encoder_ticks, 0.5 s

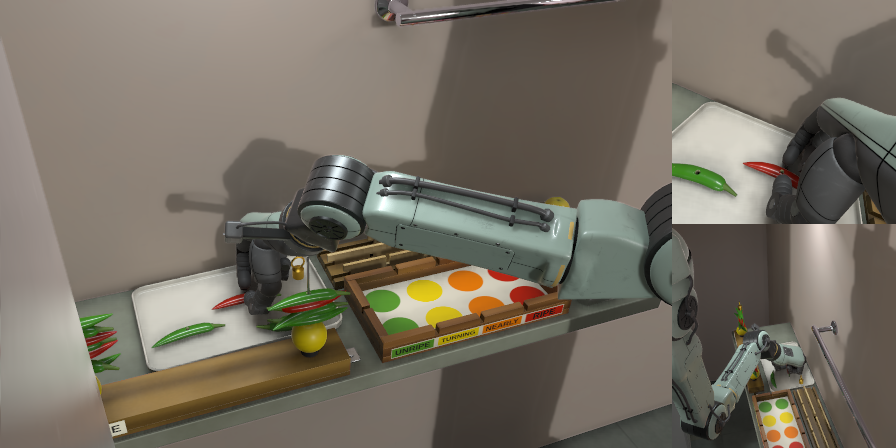R joints -17 5 90 -25 -64 67, 622 106 703, 18 21 -96, 77 -64 0, 6, tips 22 39 129, 24 74 131, 8 52 90, -13 49 80. Torso joints 614. Camera 167 623 1296, 43 -70 -57, -85 -53 1
1852,2101,3076,1758,1321,2816,6,22,39,129,24,74,131,8,52,90,-13,49,80,614

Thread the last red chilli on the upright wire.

1853,2105,3059,1754,1335,2824,1,22,44,129,25,69,131,8,52,90,-13,49,80,614
